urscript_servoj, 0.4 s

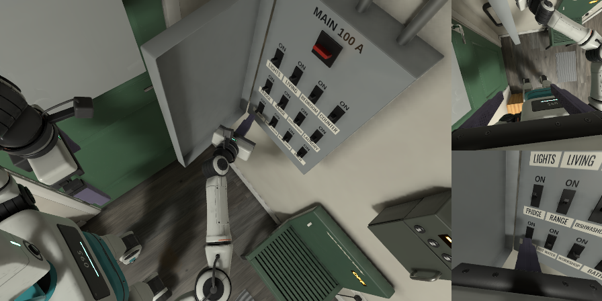R joints 90 3 -87 59 -147 39 60, 770 90 1148, 88 36 -32, 38 -92 0, 0. L joints 165 19 -112 75 -24 115 -123, 285 107 1388, 0 0 -100, 0 -100 0, 128. Torso joints 392. Camera 396 -178 1906, 28 27 -92, 79 -61 6
servoj([1.5750, 0.0579, -1.5206, 1.0353, -2.5618, 0.6892, 1.0511]) # right
rq_move(255) # right
servoj([2.8721, 0.3346, -1.9487, 1.3075, -0.4133, 2.0095, -2.1390]) # left
rq_move(0) # left
set_torso([0.392])

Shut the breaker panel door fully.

servoj([1.5844, 0.0935, -1.5146, 1.1068, -2.5545, 0.7403, 1.0607]) # right
servoj([2.8743, 0.3524, -1.9405, 1.3195, -0.4479, 1.9936, -2.1637]) # left
rq_move(80) # left
